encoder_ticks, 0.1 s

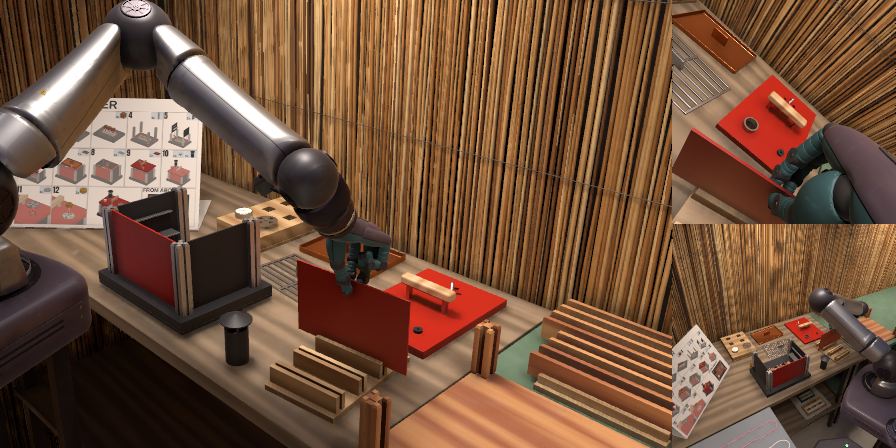R joints 2 66 -72 110 113 72 -107, 424 -334 149, 3 -1 -100, 97 -23 4, 0, tips 15 39 124, 24 52 125, 6 52 125, -10 40 61, -21 40 55. Torso joints 786. Base. Camera -473 -705 654, 84 37 -39, 41 -91 2
2068,2795,1229,3302,3335,2869,836,0,15,39,124,24,52,125,6,52,125,-10,40,61,-21,40,55,786,0,0,2048

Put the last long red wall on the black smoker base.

2006,2730,1142,3305,3244,2879,919,0,17,53,118,22,44,122,6,47,122,-10,41,58,-20,40,54,785,0,0,2048
